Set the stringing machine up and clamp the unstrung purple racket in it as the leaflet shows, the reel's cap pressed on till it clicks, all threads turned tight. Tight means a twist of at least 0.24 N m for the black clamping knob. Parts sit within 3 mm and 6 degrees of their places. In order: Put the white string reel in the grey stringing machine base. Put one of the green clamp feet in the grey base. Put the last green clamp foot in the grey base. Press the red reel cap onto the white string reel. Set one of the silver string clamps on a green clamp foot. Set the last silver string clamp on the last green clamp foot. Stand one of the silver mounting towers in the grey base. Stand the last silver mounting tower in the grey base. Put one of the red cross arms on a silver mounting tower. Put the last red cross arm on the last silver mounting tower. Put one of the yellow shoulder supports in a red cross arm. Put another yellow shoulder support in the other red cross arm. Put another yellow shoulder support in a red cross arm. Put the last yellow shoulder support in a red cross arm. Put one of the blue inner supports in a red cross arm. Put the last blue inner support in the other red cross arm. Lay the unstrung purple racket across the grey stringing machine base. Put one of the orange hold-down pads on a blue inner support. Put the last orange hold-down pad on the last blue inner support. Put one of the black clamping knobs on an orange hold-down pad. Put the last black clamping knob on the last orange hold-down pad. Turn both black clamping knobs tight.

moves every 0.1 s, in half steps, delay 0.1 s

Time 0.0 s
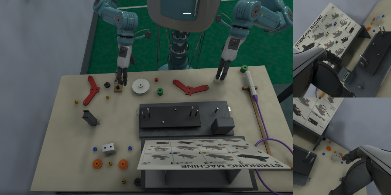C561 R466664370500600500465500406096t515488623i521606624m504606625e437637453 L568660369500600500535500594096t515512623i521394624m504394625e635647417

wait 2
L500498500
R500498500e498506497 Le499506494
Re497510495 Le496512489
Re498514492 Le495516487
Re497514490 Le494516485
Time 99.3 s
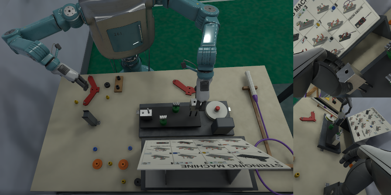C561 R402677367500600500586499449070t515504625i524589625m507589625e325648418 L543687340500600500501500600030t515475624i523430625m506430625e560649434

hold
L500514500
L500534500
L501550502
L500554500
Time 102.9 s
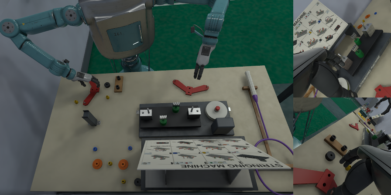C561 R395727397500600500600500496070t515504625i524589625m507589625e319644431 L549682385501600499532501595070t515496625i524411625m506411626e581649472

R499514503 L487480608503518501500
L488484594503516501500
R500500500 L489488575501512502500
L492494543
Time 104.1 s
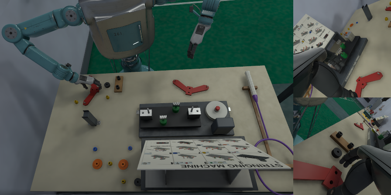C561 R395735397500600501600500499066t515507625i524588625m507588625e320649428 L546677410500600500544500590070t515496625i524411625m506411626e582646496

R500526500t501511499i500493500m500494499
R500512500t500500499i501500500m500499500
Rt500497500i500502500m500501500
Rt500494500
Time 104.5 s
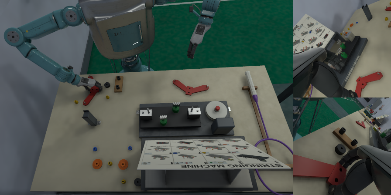C561 R395740397500600501600500499058t515511624i524584625m507584625e321652426 L546677410500600500544500590070t515496625i524411625m506411626e582646496

Rt500500501i500495500m500495500
Rt500501500i500489500m500495500
Rt500501500
Ri500501500m499500500
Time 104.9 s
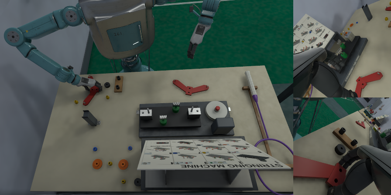C561 R395740397500600501600500499057t515508625i524580626m507581625e321652426 L546677410500600500544500590070t515496625i524411625m506411626e582646496

Rt500512499i499498499m500496499
Rt501524497i499493499m500491498
Rt502531495i499487498m500487497
Rt502528495i499486498m499487497
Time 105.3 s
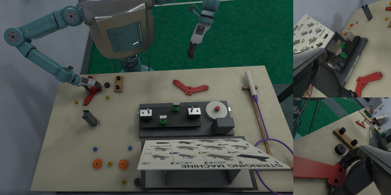C561 R395740397500600501600500499053t515512624i524580625m507580625e321652426 L546677410500600500544500590070t515496625i524411625m506411626e582646496

Rt502530494i499482497m499483496
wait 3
R511468496498502501500t502529494i498485498m500485497
R525438488498504501500t502528495m500486497
R551428476500506500500t502527495i499486498
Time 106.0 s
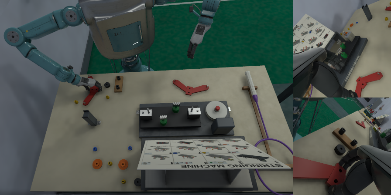C561 R396738397500600500600500499052t515512625i524579625m506579625e321651426 L546677410500600500544500590070t515496625i524411625m506411626e582646496

R575436467500506500500t502526495m499487497
R589442459500506500500t502525495i499487498e529544442
R593444457500508500500t501525496m499488497e540540429
R593446457499508498500t501524496i499488498e552540425
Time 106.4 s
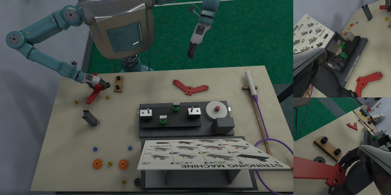C561 R410724390499600500600501494052t515512624i524579625m506579625e325656419 L546677410500600500544500590070t515496625i524411625m506411626e582646496

R591448458499508498500e561536425
R591448458500508500500
R591446458500508500500
R592446460500506500500
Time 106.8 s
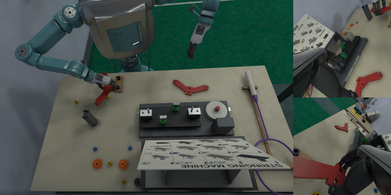C561 R429713381499600500599501489052t515511624i524579625m506579625e337664403 L546677410500600500544500590070t515496625i524411625m506411626e582646496

R591446458499506498500
R591446458499508498500
R591446458500508500500
R590448461500506500500
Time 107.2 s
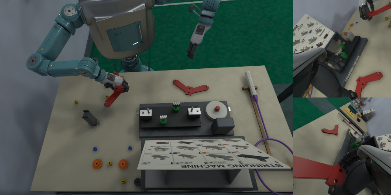C561 R449702373500600500599500484052t515511624i524579625m506579625e356665389 L546677410501600500544500590070t515496625i524411625m506411626e582646496

R586450461497506499500
R574456465497506499500
R560464473499506498500
R533480486
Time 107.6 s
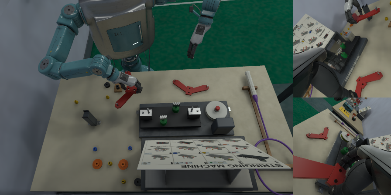C561 R467691364500600500598500479052t515511624i524579625m506579625e375662381 L546677410500600500544500590070t515496625i524411625m506411626e582646496

R511492496
hold
hold
hold
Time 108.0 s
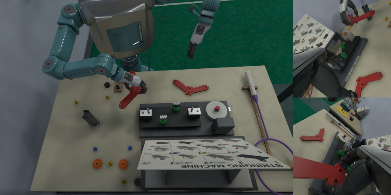C561 R471689363500600500597500478052t515511624i524579625m506579625e379660380 L546677410500600500544500590070t515496625i524411625m506411626e582646496

B503499504
B512495517
R499500498501500502500 B524489534
B535485550
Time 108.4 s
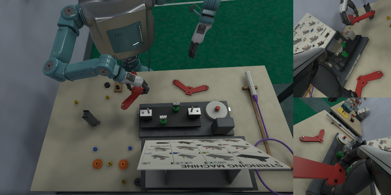C561 R475689361501600500598499481052t515511624i524579625m506579625e381660376 L548677410500600500541500591070t515496625i524411625m506411626e582646496

B542482559
B544481562
B541483559
B535486550
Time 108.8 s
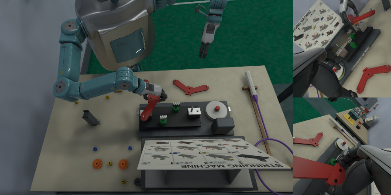C561 R496689348500600500600500499052t515511624i524579625m506579625e400660348 L559677410500600500524500597070t515496625i524411625m506411626e577646501

B525489536
B512494519
hold
hold
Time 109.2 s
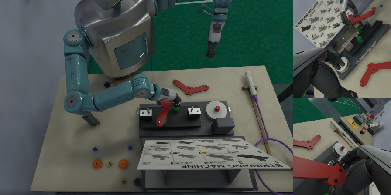C561 R509689343500600501600500508052t515511624i524579625m506579625e416660332 L566677411500600500515500599070t515496625i524411625m506411626e574646504

R501498502
hold
hold
hold
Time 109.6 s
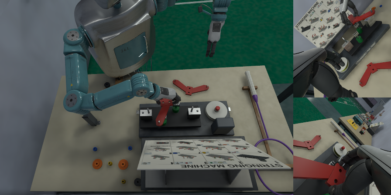C561 R508689344500600500600500508052t515511624i524579625m506579625e416660332 L565677411500600500515500599070t515496625i524411625m506411626e574646504

R530500497500502500500
R564502492500504500500
R588502490500506500500
R596502487500508500500
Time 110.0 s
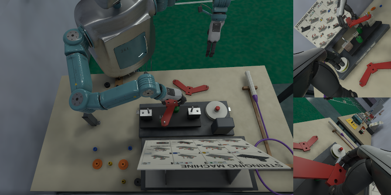C561 R517690343500600501600500506052t515511624i524579625m506579625e422660333 L565677411500600500515500599070t515496625i524411625m506411626e574646504

R596502487499508498500
R593502487499508498500
R581500489497508499500
R564500492
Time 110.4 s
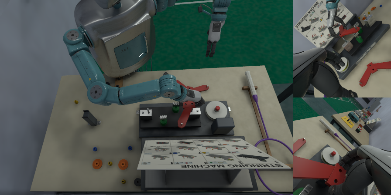C561 R537690340500600501600500501052t515511624i524579625m506579625e440658340 L565677411500600500515500599070t515496625i524411625m506411626e574646504

R537500496499502498500
R514498497499502498500
hold
hold
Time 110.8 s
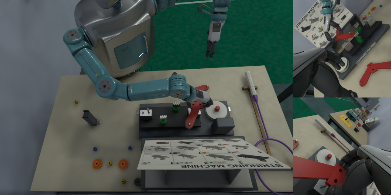C561 R543690339500600501600500499052t515511624i524579625m506579625e449656345 L565677411500600500515500599070t515496625i524411625m506411626e574646504

hold
R501512502
R501524502
R501522502
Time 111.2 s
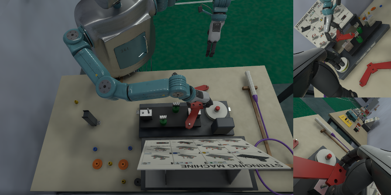C561 R543692339500600500600500499052t515511624i524579625m506579625e449656345 L565677411500600500515500599070t515496625i524411625m506411626e574646504

R500512500
R500510500
R500508500
R500504500
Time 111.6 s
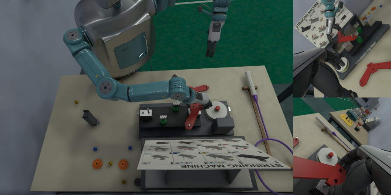C561 R543696339500600500600500499052t515511624i524579625m506579625e449658345 L565677411500600500515500599070t515496625i524411625m506411626e574646504

hold
hold
R500514500
R500528500
R500540500
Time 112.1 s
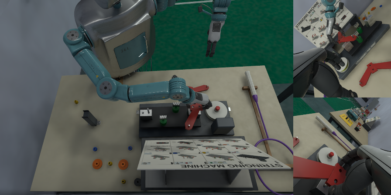C561 R544697339500600500600500499052t515511624i524579625m506579625e449659345 L565677411500600500515500599070t515496625i524411625m506411626e574646504

R500542500
R500538500e498512501
R500530500t500518498i499491499m500491498
R500514500t500506500i500497500m500497500
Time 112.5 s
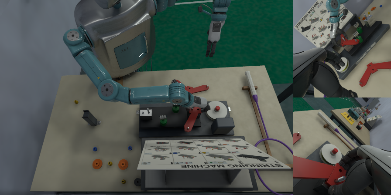C561 R544706340500600500600500499052t515511624i524579625m506579625e448663346 L565677411500600500515500599070t515496625i524411625m506411626e574646504

Rt500499500i500501500m500501500
Rt500499500i500502500
Rt500499500i500502500m500502500
Rt500498500i500502500m500502500
Rt501496500i500505500m500505500
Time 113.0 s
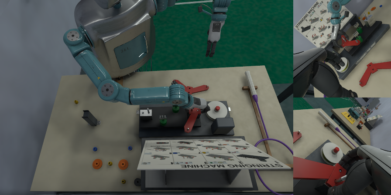C561 R544707340500600500600500499057t515509624i524581625m506581625e448664346 L565677411500600500515500599070t515496625i524411625m506411626e574646504

Rt501497500
Rt500499500
Rt500501500
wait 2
R493466499t500505500i500494500m500494500 L487528485500502500500
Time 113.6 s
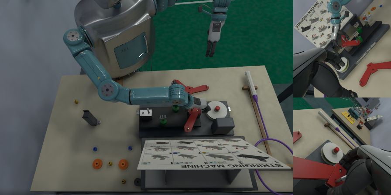C561 R544707340500600500600500499064t515507624i524585625m506585625e448664346 L565677411500600500515500599070t515496625i524411625m506411626e574646504

R482432496500502500500t500511500i500489500m500489500 L472558467500504500500
R452422492500504500500t500512500i500488500m500488500 L463578454500506500500
R423434490500506500500t500511500i500495500m500494500 L461586451500506500500
R399454488500506500500t500503500i500495500m500495500 L457590448500506500500
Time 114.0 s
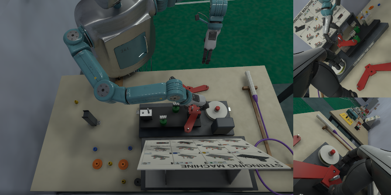C561 R539696339500600500600500497046t515515625i524576625m506576625e444660342 L561687405500600500517500598070t515496625i524411625m506411626e576649499

R389470486501506502500t500503500 L457590448498506501500
R386482486501506502500t500499500i500499500m500499500e392496467 L457588448498506501500
R386484486501506502500t500507499i500497499m500497499 L459590452
R385484487501506502500t500502500i500499500m500499500 L466592460499504498500
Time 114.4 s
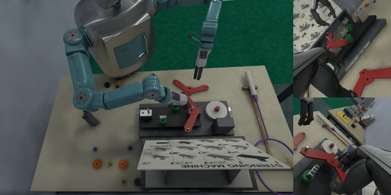C561 R517689336501600499600499493037t515520625i524572625m506572625e423659333 L552706395500600500522500598070t515496625i524411625m506410626e579657487

R385484487503506501500t500505500i500497500m500498500 L472594467499506498500e496540456
R385484487504506503500t500508498i499495499m500496499 L484586479
R385484487502506503500t499500500i500501500m500501500 L492570491498504501500
R386484488501506502500i500502500 L496542497
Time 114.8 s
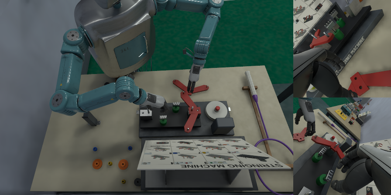C561 R493685333501600500599499488028t516525624i524569625m506569625e400658331 L546725387500600500525500597070t515496625i524411625m506410626e578666477

R386484488501506502500t500495501
R385484487501506502500
R385484487501506502500
R386482486501506502500
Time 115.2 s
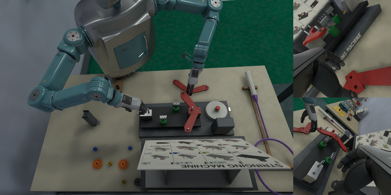C561 R469682330500600499599499483032t515523624i524570625m506571625e376656337 L546731387500600500526500596070t515496625i524411625m506410626e577668477

R392484487503506501500
R406486488503506501500
R426488491
R458494494500502500500
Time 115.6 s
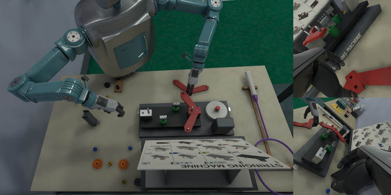C561 R447678328501600500598499479033t515523624i524571625m506571625e356650348 L546731387500600500526500597070t515496625i524411625m506410626e577668477

R485498497
hold
hold
L501522502502502499500t500499500m500501500
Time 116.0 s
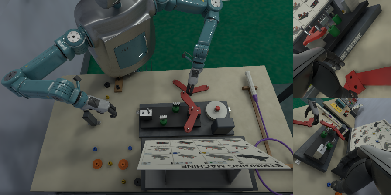C561 R441677327501600500598499478033t515523624i524571625m506571625e352648353 L546731387500600500526500597070t515496625i524411625m506410626e577668477

L501542502502504499500t500494500i500503500m500503499
L500546500t500498500i500502500m500502500
L500536500t500495500i500503500m500502500
L498520501t500501500i500501500
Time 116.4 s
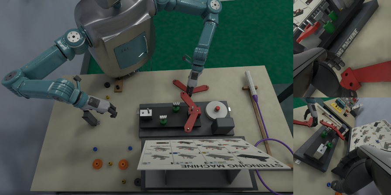C561 R441677327501600500598499478033t515523624i524571625m506571625e352648352 L546737387500600501528499596065t515493625i524413625m506413625e576671476

hold
Li500499500
Lt500498500i500503500m500503500
Lt500492500i500508500m500508500
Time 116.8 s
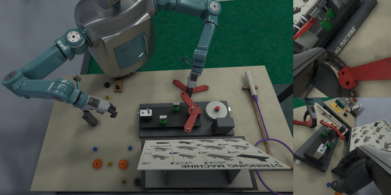C561 R441677327501600500598499478033t515523624i524571625m506571625e352648352 L546740387500600500528500596065t515493625i524414625m506413625e576672475

Lt500498500i500501500m500501500
Lt501488499i500505500m500506499
Lt501478497i499510499m500510498
Lt502470494i499515498m500514497
hold
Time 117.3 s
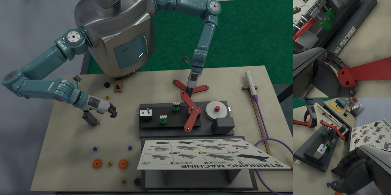C561 R441677327501600500598499478033t515523624i524571625m506571625e352648352 L546740387500600500528500596054t515487624i524418626m506418625e576672476

Lt502470493i499517497m499517496
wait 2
Li499516498
Lt502472494i499515498m500515497
L502482499500504500500t502473494i499514498m500514497
L500450500500512500500t501474495
L500418500498522501500t501475495m500513497
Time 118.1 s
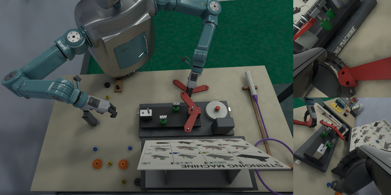C561 R441677327501600500598500478033t515523624i524571625m506571625e352648352 L546739387500600501529499596052t515486624i524419625m506419625e576671475

L500400500500528500500t501476495i499513498
L495394496500532500500i499513499
L487394489500536500500t501476496i499512499m499512498e509458479
L472402479500536500500e506464458
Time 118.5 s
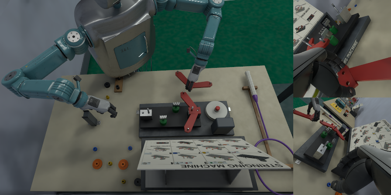C561 R441677327501600500598499478033t515523624i524571625m506571625e352648352 L545720387500600500546500589052t515487624i524420625m507419625e578663476

L454412466500536500500
L438428455502536499500
L428442446502534499500
L421456441500534500500
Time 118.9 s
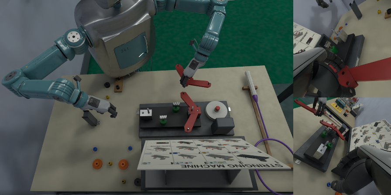C561 R441677327500600500598500478033t515523624i524571625m506571625e352648352 L537702381500600500568500573052t515487625i524420625m506419625e579658464

L418468440500534500500t502475495
L416474440500534500500e460488396
L415478438500534500500e449488398
L415480438500534500500t502474495i499513498m500513497e440490401
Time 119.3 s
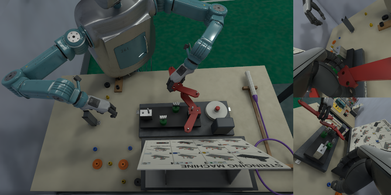C561 R441677327500600500598500478033t515523624i524571625m506571625e352648352 L520694368500600500584500554052t515487624i524419625m506419625e572656442

L415480438500534500500e432486403
L415478438498534501500
L415478438498534501500
L416478440499534498500
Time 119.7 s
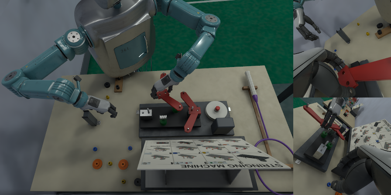C561 R441677327500600500598500478033t515523624i524571625m506571625e352648352 L502690355500600500595500531052t515487624i524420625m507419625e558653421

L418480440499534498500e389468425
L430496450500530500500e397464443
L453520465500524500500e417478462
L475528480497516499500e449494478
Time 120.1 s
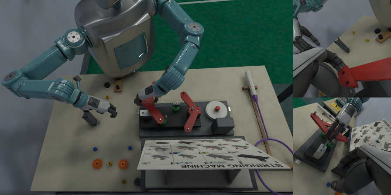C561 R441677327500600500598500478033t515523624i524571625m506571625e352648352 L485687343500600501600500507052t515487624i524420625m507419625e536648405

L491516491497508499500
hold
hold
hold
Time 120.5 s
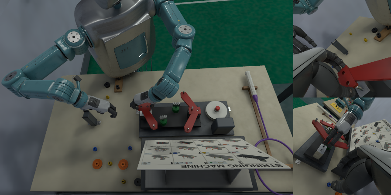C561 R441677327500600500598500478033t515523624i524571625m506571625e352648352 L481691340500600500600500499052t515487624i524420625m507419625e529647402

hold
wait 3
L499512503497498499500t503474495m499513497
L499524503
L500522500497498499500
